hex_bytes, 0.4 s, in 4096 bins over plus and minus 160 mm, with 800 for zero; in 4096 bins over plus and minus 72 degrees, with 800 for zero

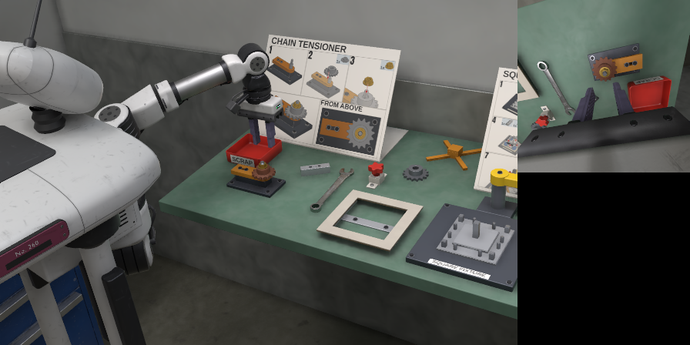R -89 863 1606, 0 100 1, -84 0 54, 34. Base. Camera 1000, -6 51 86, 99 12 0

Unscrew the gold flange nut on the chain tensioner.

898850A107FE80081EB1B800800800
